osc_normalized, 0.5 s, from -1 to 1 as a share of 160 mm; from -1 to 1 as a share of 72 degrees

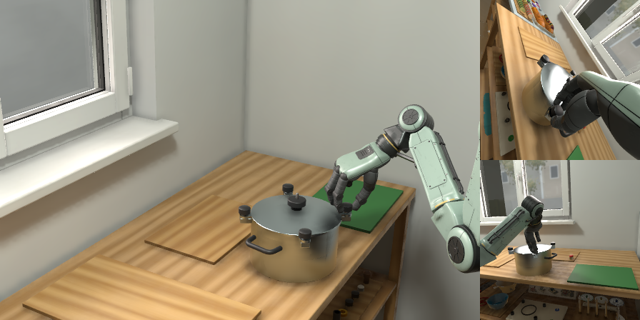R 472 -35 939, 21 -1 -98, 51 86 10, 23, tips 19 34 149, 31 77 150, 8 76 151, -13 48 80. Base. Camera -448 1210 1662, 67 -64 -37, -68 -73 2

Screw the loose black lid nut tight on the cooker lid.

[0.002, 0.007, -0.001, 0.062, 0.049, -0.524, 0.89, 0.007, 0.052, -0.016, -0.003, -0.048, -0.012, 0.001, -0.006, -0.014, 0.000, 0.003, -0.028, 0.000, 0.000, 0.000]
